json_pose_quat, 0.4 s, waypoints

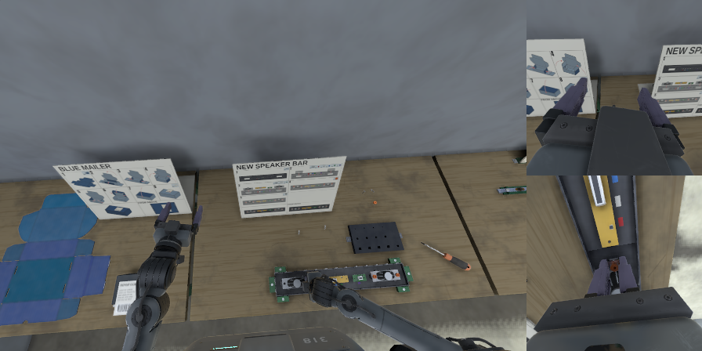R 86 -192 31, 0 0 -100, -100 0 0, 20. L 371 252 312, 89 -6 -46, -15 -98 -15, 94. Base. Head -4 68. Camera 217 -4 946, 38 -3 -93, -7 -100 0
{"right": {"position": [0.086, -0.192, 0.031], "rotation": [0.001, -0.707, 0.707, -0.002], "gripper": 0.020}, "left": {"position": [0.371, 0.252, 0.312], "rotation": [0.024, -0.848, 0.101, -0.521], "gripper": 0.094}, "base": [0.000, 0.000, 0.000], "head": [-0.070, 1.185]}

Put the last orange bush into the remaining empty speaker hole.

{"right": {"position": [0.091, -0.196, 0.064], "rotation": [0.002, -0.700, 0.714, -0.001]}}
